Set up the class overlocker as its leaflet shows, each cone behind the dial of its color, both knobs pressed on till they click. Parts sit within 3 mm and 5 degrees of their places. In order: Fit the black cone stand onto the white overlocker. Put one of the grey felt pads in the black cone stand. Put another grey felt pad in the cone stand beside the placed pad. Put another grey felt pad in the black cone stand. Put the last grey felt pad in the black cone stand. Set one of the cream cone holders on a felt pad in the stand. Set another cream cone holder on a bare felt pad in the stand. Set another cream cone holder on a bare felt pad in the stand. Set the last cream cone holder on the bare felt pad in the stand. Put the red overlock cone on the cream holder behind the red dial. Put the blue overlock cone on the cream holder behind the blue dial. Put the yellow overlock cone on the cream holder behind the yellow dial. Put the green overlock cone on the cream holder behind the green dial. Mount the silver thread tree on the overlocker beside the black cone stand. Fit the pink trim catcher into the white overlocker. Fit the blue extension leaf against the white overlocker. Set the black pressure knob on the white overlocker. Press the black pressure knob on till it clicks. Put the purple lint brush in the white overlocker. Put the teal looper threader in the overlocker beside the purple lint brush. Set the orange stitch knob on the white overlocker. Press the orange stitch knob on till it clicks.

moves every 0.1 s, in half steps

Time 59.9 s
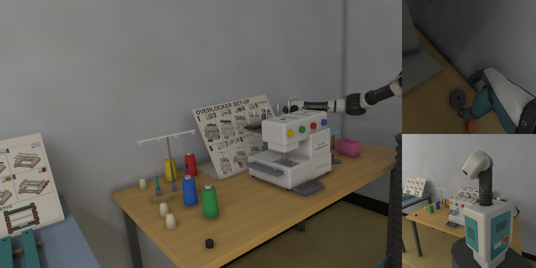C514 R608627699499600501425499566069t515505624i524588626m506589625r490541566l479539560e694581636

hold
R503496497
hold
hold
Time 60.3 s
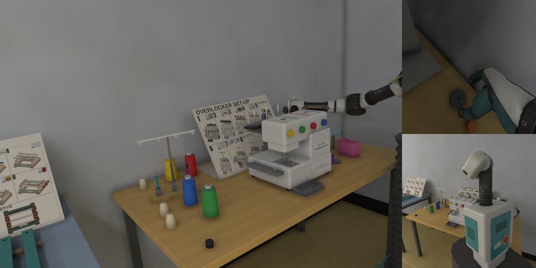C514 R608627699499600501425499566069t515505624i524588626m506589625r490541566l479539560e693581635

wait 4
R501494499
hold
hold
hold
